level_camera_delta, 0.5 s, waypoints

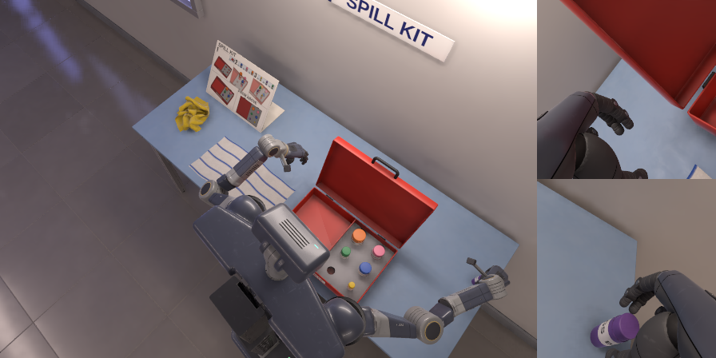R 796 1500 308, 0 100 0, 84 0 54, 52, tips 15 13 125, 23 80 126, 6 80 126, -10 40 66, -21 39 59. L 62 1373 775, -1 100 0, -90 0 -43, 50, tips 15 -14 124, 23 -79 125, 6 -79 125, -10 -40 66, -22 -39 60. Base. Camera 2393, -4 89 46, 100 4 0

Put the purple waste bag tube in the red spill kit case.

R500513500500500500494t500505500i500496500m500495500r500500500 L501500501500500500501t500500500i500500500m500499500r500500499l500500499 B500500500
